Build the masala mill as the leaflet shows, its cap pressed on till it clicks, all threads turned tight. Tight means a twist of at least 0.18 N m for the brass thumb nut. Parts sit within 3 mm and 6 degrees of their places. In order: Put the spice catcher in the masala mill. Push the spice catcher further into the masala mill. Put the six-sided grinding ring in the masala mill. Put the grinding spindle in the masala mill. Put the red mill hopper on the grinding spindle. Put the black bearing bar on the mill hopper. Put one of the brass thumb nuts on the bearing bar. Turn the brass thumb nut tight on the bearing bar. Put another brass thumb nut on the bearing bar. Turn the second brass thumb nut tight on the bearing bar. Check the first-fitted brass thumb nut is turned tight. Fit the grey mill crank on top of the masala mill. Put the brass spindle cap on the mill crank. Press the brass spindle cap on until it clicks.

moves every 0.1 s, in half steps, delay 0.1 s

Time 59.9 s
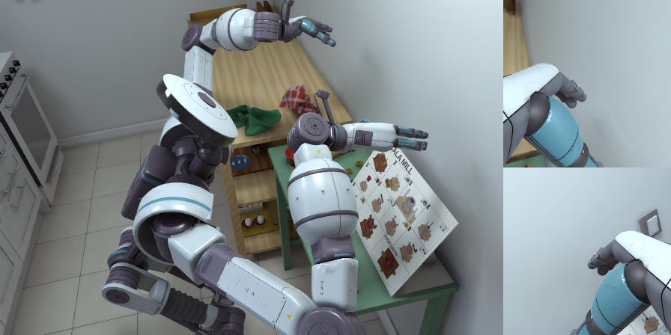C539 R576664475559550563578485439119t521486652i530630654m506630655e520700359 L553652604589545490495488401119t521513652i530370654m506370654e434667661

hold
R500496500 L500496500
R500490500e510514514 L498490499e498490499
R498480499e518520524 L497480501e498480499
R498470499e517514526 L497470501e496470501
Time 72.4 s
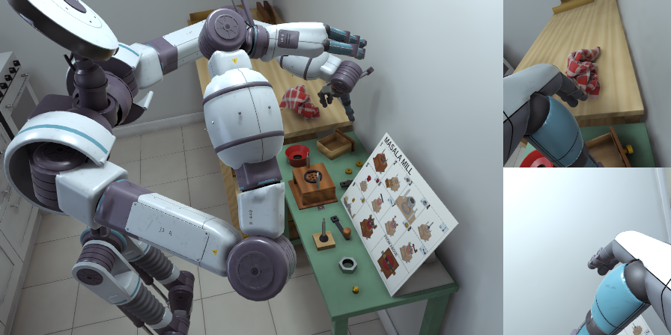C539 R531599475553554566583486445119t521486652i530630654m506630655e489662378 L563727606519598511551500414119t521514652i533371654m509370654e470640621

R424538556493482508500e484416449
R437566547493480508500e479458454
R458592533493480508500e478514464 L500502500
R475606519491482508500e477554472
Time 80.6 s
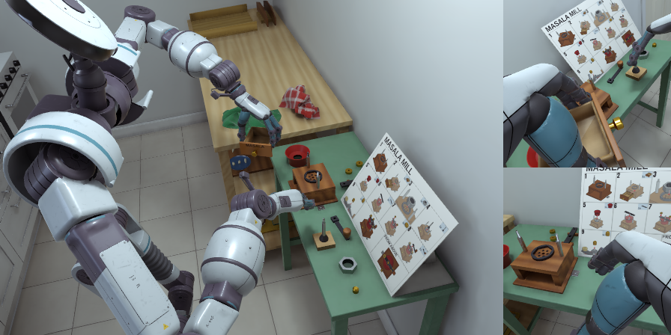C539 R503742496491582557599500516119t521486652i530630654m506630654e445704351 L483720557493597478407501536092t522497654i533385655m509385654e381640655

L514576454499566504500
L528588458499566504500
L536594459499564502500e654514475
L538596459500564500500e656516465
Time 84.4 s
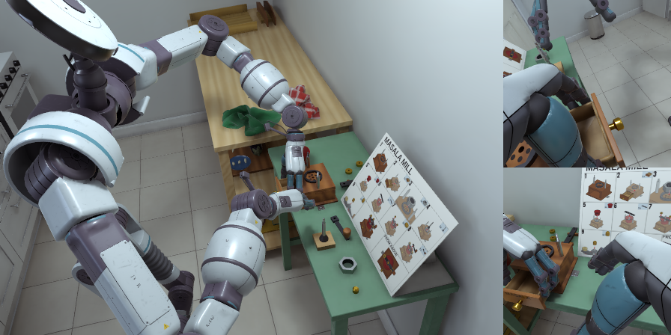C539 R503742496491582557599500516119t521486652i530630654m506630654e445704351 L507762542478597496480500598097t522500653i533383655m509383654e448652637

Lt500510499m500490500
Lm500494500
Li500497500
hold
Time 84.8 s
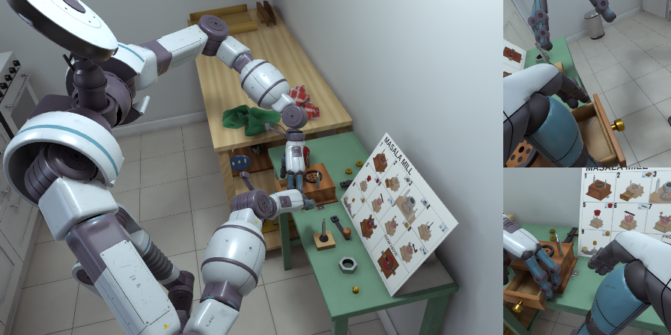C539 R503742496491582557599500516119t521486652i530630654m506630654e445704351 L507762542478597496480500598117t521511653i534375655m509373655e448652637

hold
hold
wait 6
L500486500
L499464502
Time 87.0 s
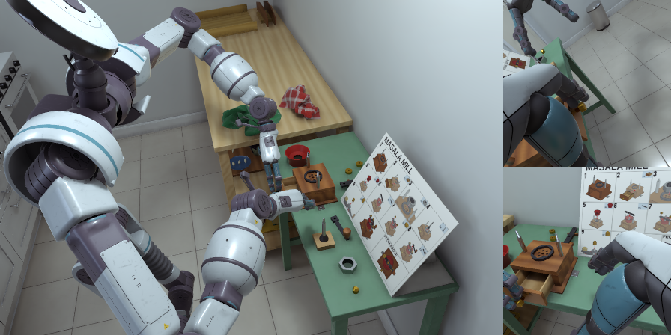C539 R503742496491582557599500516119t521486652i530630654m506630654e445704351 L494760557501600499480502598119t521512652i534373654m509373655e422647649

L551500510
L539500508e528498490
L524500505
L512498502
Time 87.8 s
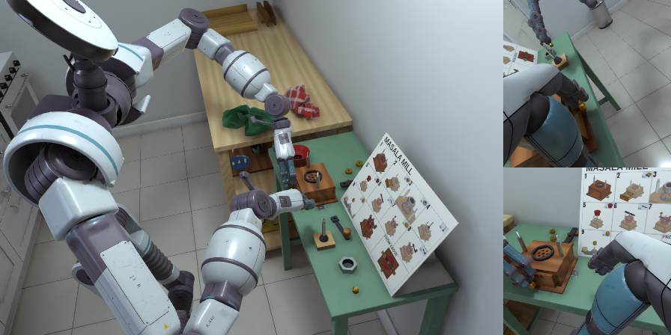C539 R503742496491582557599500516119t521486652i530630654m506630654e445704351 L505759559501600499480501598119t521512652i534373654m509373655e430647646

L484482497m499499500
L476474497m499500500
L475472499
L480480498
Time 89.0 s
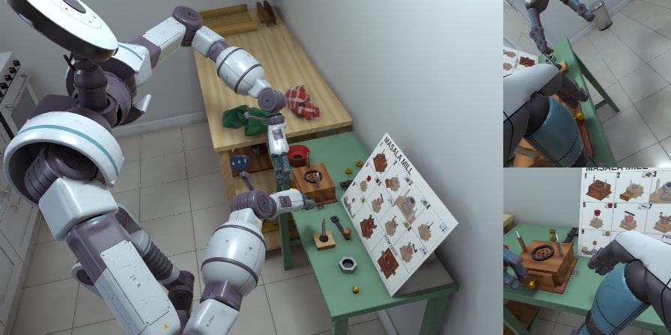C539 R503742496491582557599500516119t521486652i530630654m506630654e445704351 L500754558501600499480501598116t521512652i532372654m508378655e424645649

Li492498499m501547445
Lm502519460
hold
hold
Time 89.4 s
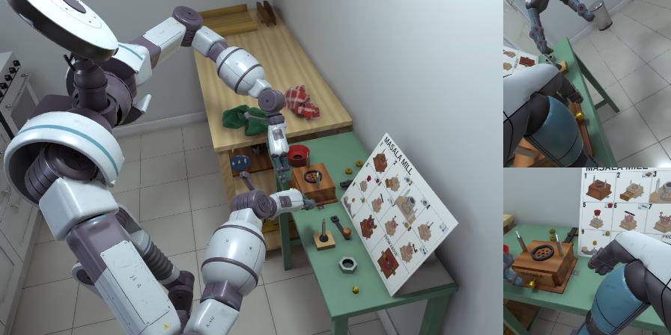C539 R503742496491582557599500516119t521486652i530630654m506630655e445704351 L500754558501600499480501598085t521513652i522371653m508445598e424645649

Lm500500498
hold
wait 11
R511476493500490500500 L503476490501502496500t500494501i500502500
R522454482500476500500 L507450477500506492500t500491501i500505501
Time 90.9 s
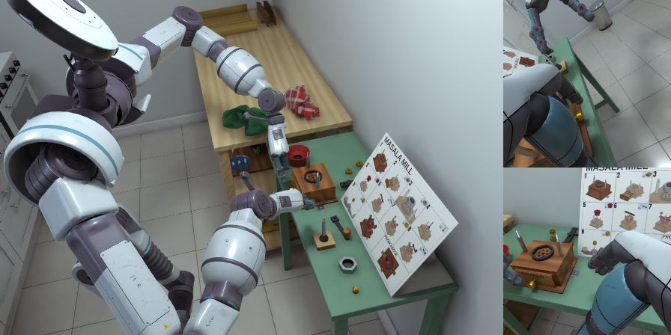C539 R503742496491582557599500516119t521486652i530630654m506630654e445704351 L500754558501600499480501598084t521513652i521372653m509446593e424645649

R537438470500466500500 L516428457502508486500t500489501i500507501
R543446463500462500500 L519426439501510484500t500490500i500506499
R554456456502460501500 L527434420502510482500t500490500i500506498e537482489
R560468449501458503500 L532452410502510482500t500489500
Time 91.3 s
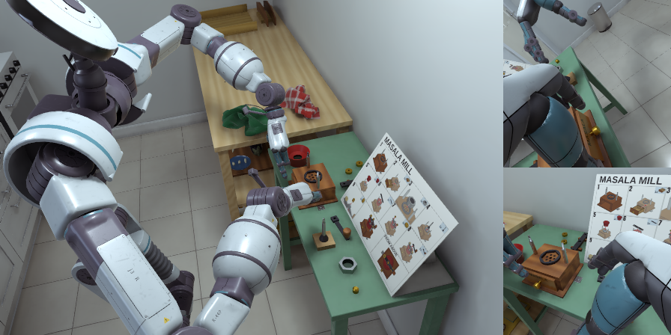C539 R509732491480582553594500535119t521486652i530630654m506630654e452689345 L503741551509600500485502599066t522501653i522384656m509446593e424643649

R568480444501460503500 L537476401502510482500t500489500i500505499
R570490442500462500500 L536494398499510483500t500489500i500507500
R573496441500462500500 L537500396499510483500t500496500i500507500e589502456
R571496440500460500500 L537500396499510483500t500497500i500506500e588504452
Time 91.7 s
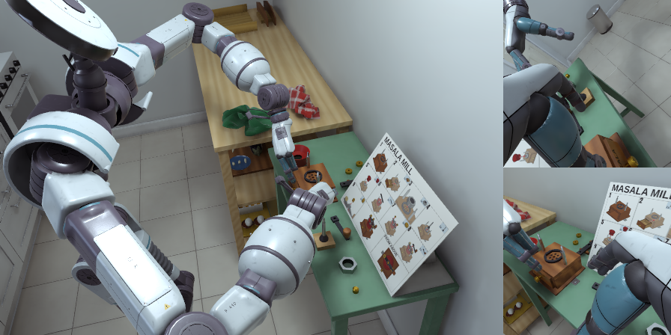C539 R520728480466582546580500560119t521486652i530630654m506630654e457675343 L511735531522598500493502600049t522488653i522392654m509446593e439642643

R571496440502458501500 L537498394500510481500t500497500i500506500e588508446
R569500440502460501500 L537502394497510482500t500498500i500504500e583516442
R570500442500460500500 L539502395497510482500t500490500i501511500m500500497e580520439
R568498444498460499500 L539502395500510481500t500499500i500501500m500500501e577526436
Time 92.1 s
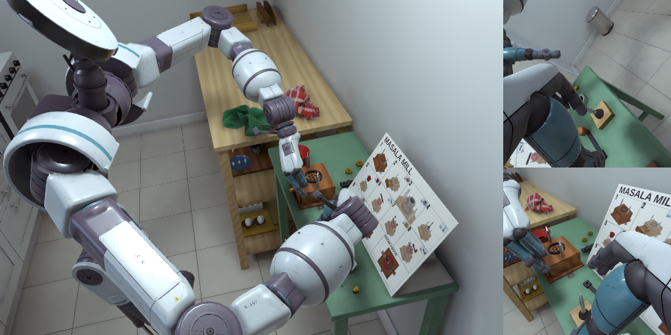C539 R534727468454582535560500580119t521486652i530630654m506630654e464676349 L518735510533594498500503600041t522484653i522399654m509446593e457643632

R559498451498464499500 L537502394500508481500m500500501e573534433
R547500462498472499500 L537502394500508481500i499496500e568538431
R528500477498484499500 L537502394500510481500
L537504396500510481500
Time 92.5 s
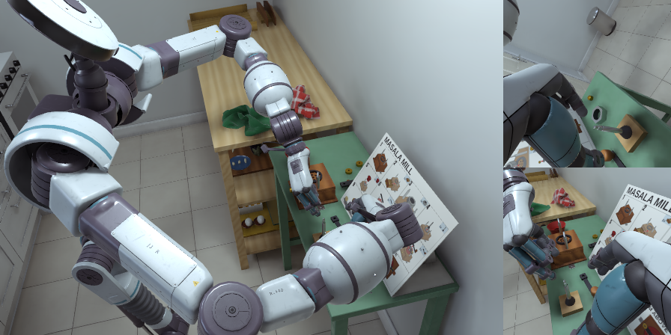C539 R546727457447582523539499592119t521486652i530630654m506630654e473676359 L527735488544590495506502600039t522482653i522401654m509446593e473649618

L537518401498510480500
L535538408498512479500
R500500500 L528566429496512478500
L523586453496512480500
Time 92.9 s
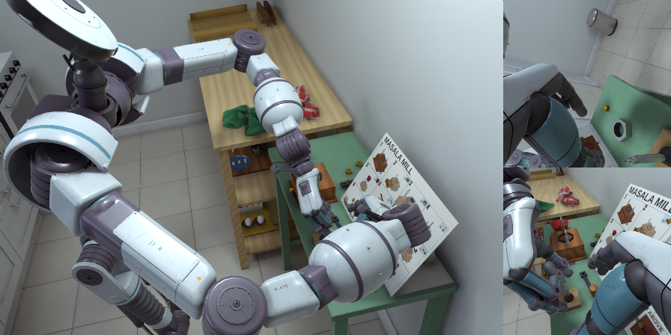C539 R547727456447582521537500593119t521486652i530630654m506630654e474675361 L535738468554583491514501599039t522483653i521401654m509446593e484658602

L515586479497508482500
L508568494498506487500
L501540503
L499518502
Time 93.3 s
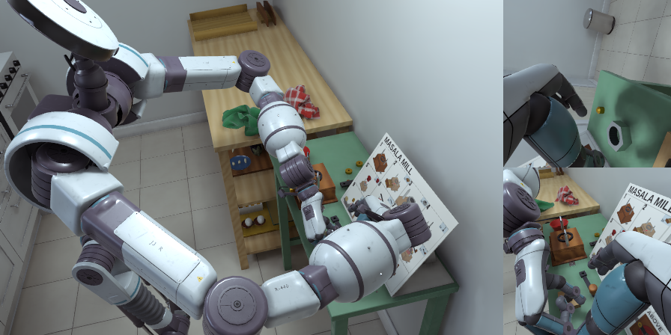C539 R547727456447582521537500593119t521486652i530630654m506630654e474675361 L539753460563577486520501598039t522483653i521401654m509446593e483673596

L499504502
hold
hold
hold
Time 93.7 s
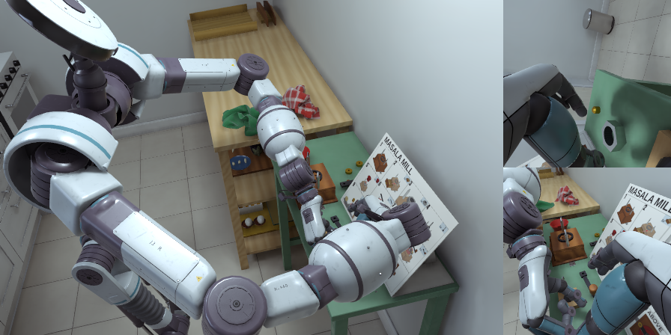C539 R547727456447582521537500593119t521486652i530630654m506630654e474675361 L539755461564576485521501598039t522483653i521401654m509446593e482675596

L506520495
L511538491
L519556487
L525556487
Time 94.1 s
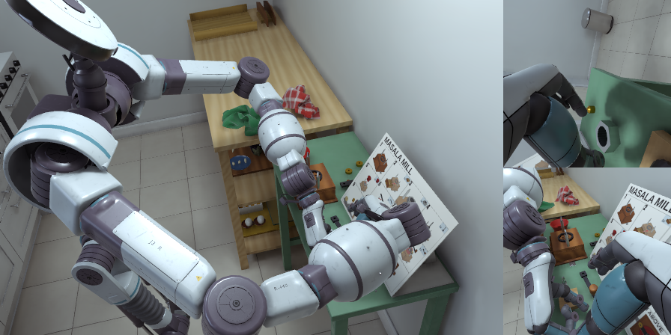C539 R547727456447582521537500593119t521486652i530630654m506630654e474675361 L540760460563576485521501598039t522483653i521401654m509446593e483677594

L524550491e507518471
L521536492e507512477
L516516497e504504487
Le502504494
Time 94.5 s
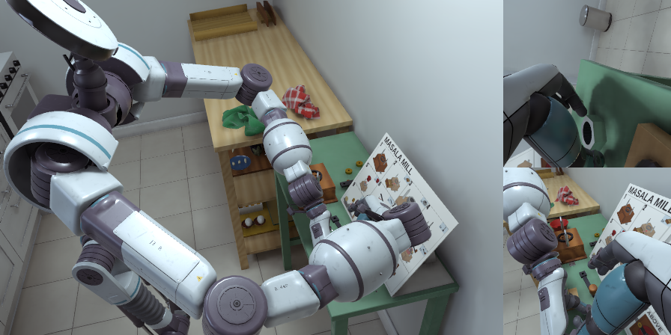C539 R547727456447582521537500593119t521486652i530630654m506630654e474675361 L545769458564576486521501598039t522483653i521401654m509446593e484681589

hold
L499500502
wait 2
Lt500496500i500503500
Lt499492500i500507500
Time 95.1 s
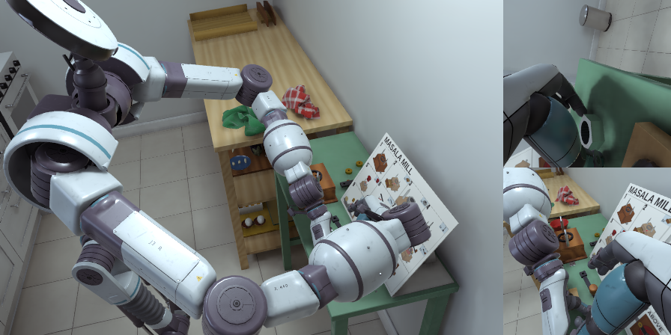C539 R547727456447582521537500593119t521486652i530630654m506630654e474675361 L545770458564576485521501598039t522483653i521401654m509446593e484682588

Lt500489500i501510500
L502500501t500499500i500501500
Lt501494499i501506499m500500498
Lt501485497i502515497m500501496
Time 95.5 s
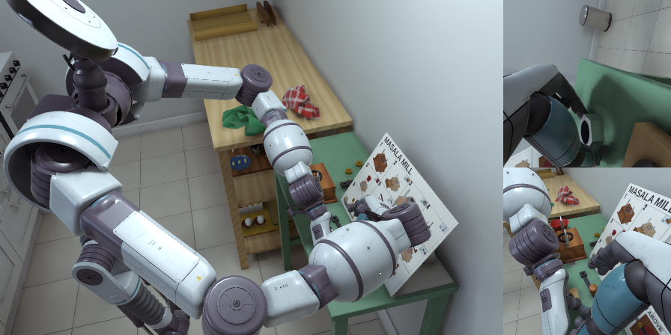C539 R547727456447582521537500593119t521486652i530630654m506630654e474675361 L545770458564576485521501598028t521475653i522408655m509446593e484682588

Lt502474494i504526494
Lt502475494m500500496
Lt502474493i503525494m500500496
L497496501i503525494m500500496
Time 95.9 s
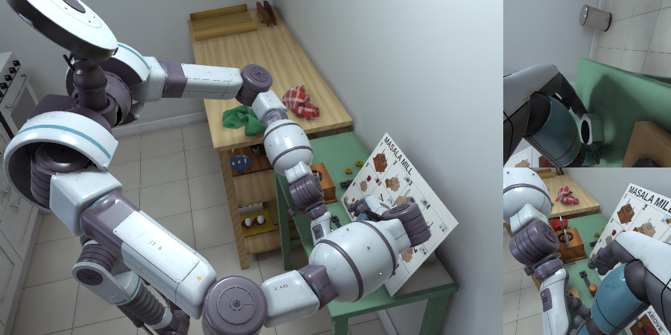C539 R547727456447582521537500593119t521486652i530630654m506630654e474675361 L545770458564576485521501598024t522473653i523411654m509446589e484682588

L490476505500496500500m500500496
L478450510500490500500t502475494m500500496
L454430519500480500500
L432422529500472500500m500500497e448534553
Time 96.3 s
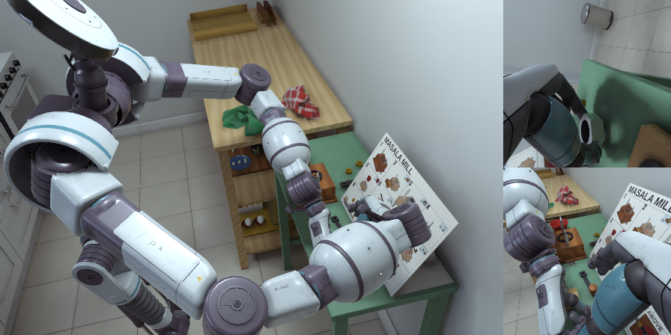C539 R547727456447582521537500593119t521486652i530630654m506630654e474675361 L543765459564576487518501598024t522472653i522410654m509446583e482682591

L422418536500468500500e446534552
L425414538499466497500m500499498e455526543
L425418538501466498500
L425420538500466500500i504525494m500498498
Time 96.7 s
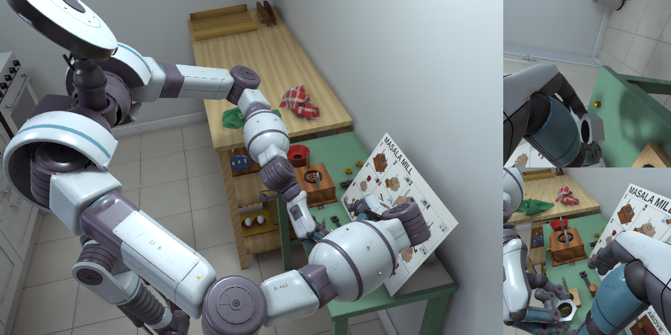C539 R547727456447582521537500593119t521486652i530630654m506630654e474675361 L529749466565576501497502600024t522472653i522410654m509446580e472688601

L432420544500464500500
L440424557501462498500
L458440575503460499500
L480456592502458501500e475490534
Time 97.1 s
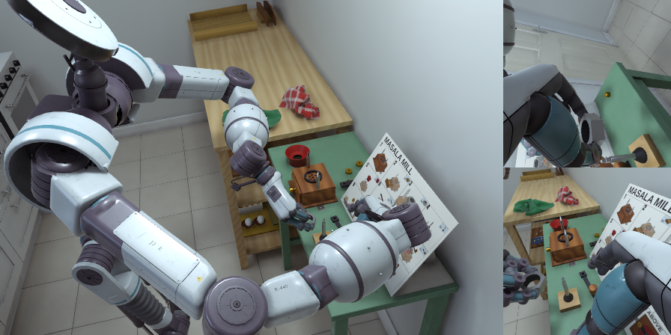C539 R547727456447582521537500593119t521486652i530630654m506630654e474675361 L516733476563576516473502596025t522472653i522410654m509444578e467690606

L505476604502460501500e467480544
L522490610502462501500e461478551
L532500613502464501500t502476494i503524494e459478552
L534500611503464499500e459476550
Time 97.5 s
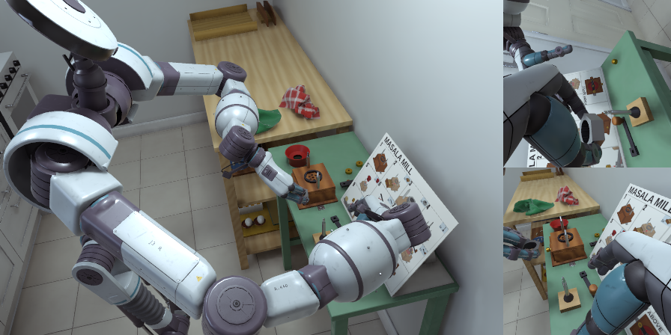C539 R547727456447582521537500593119t521486652i530630654m506630654e474675361 L515727497556576533448501585025t522472653i523410654m509444578e460687615

L536498612501466498500e458474548
L536498612500466500500e459472546
L534502611502466501500e460474542
L535502609503466499500e466474535
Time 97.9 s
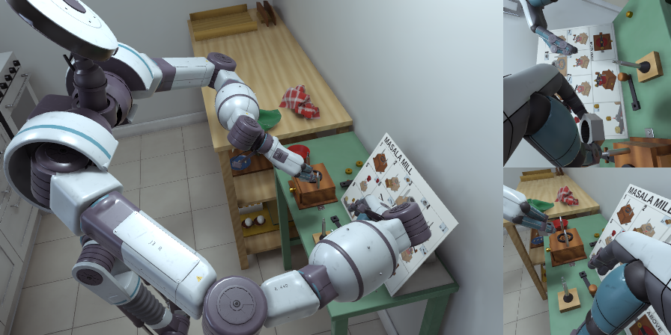C539 R547727456447582521537500593119t521486652i530630654m506630654e474675361 L521727521546576545429501570025t522472653i522410654m509444578e451682626

L534516601501464498500e472486523
L531542587500462500500e483506507
L527570555502462501500e503534482
L522590524502466501500e516552463
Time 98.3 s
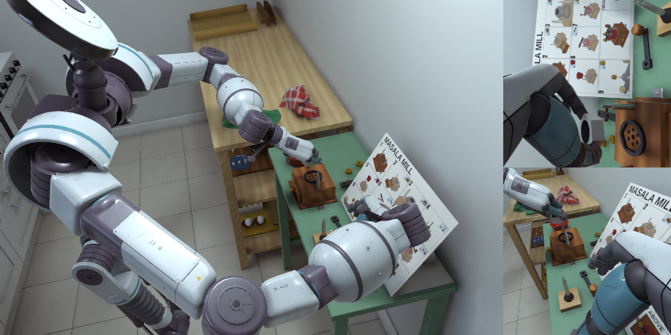C539 R547727456447582521537500593119t521486652i530630654m506630654e474676361 L527731542533576555414501550025t522472653i522410654m509444578e445679631

L512590502502476501500e516554463
L508566496501488498500e508540473
L501534496501496498500e504520487
L497514497
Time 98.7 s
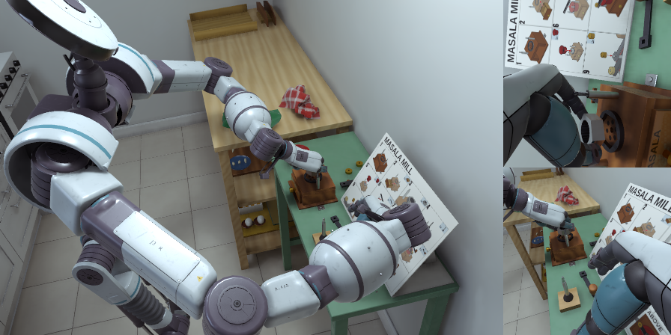C539 R548727456447582521537500593119t521486652i530630654m506630654e474675361 L531747545523576561406501534025t522472653i522410654m509444578e447688625

hold
hold
hold
L500500500
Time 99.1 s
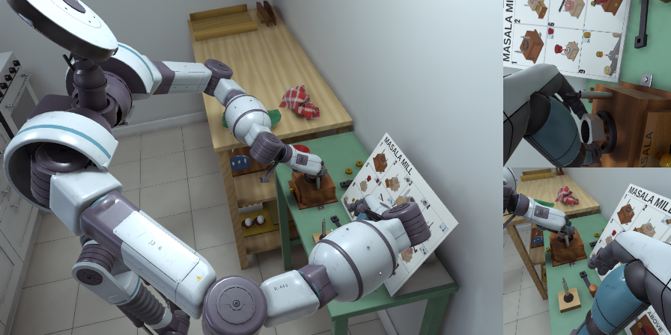C539 R547727456447582521537500593119t521486652i530630654m506630654e474675361 L530748545523576561406501534025t522472653i522410654m509444578e447689624

hold
L497500501
L497504501500502500500
L497512501
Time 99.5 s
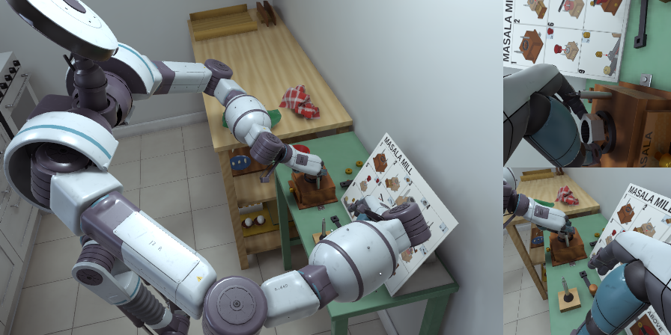C539 R547727456447582521537500593119t521486652i530630654m506630654e474675361 L530749545523576561406501534025t522472653i522410654m509444578e447689625

L497516501
L498518499
L497512501
L497506501
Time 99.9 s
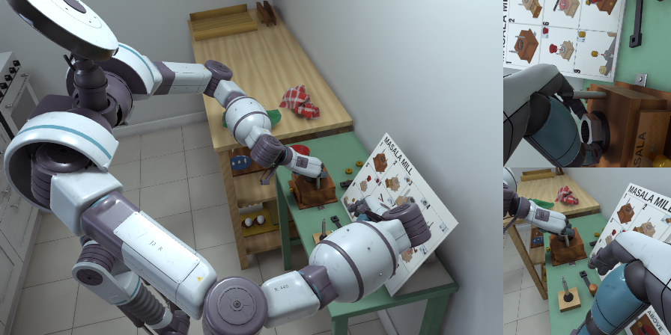C539 R547727456447582521537500593119t521486652i530630654m506630654e474675361 L530751545523576561406500534025t522472653i522410654m509444578e447690624

hold
hold
L499504502t502481496i503519496
Lt501494499i501506499
Lt500501500i500499500
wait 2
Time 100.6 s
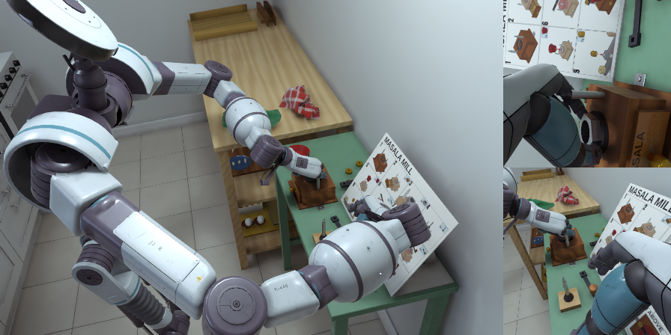C539 R547727456447582521537500593119t521486652i530630654m506630654e474675361 L530752545523576561406501534027t521474653i522409654m509444578e446690624

Lt500501500i500499500
Lt501503500i500497500
Lt501507500i500495500m500501504
Lt501507500i500494500m500502509
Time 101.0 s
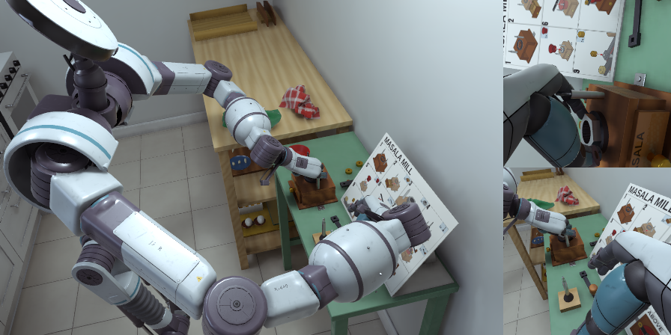C539 R547727456447582521537500593119t521486652i530630654m506630654e474675361 L530752545523576561406501534030t521475653i522407654m509444578e446690624

Lt501506500i500495500m500502509
Li499497500m500501509
Lt499500500m500500506
L500496500t499498500
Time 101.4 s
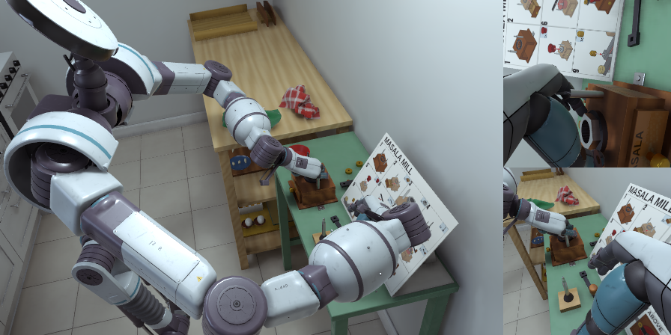C539 R547727456447582521537500593119t521486652i530630654m506630654e474675361 L530752545523576561406501535039t522482653i522401654m509446589e446690624

L500480500i500500501
L500460500m500500501
L503452499i500501500
L503456499i500502500
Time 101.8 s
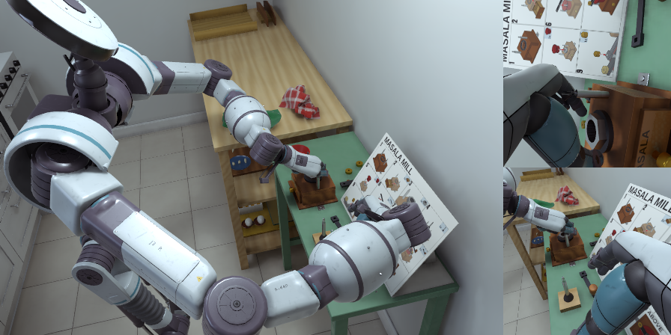C539 R547727456447582521537500593119t521486652i530630654m506630654e474675361 L530748545523576561406501535037t521481653i521400655m509446592e446689625

L500476500i500503500
L500490500
hold
hold
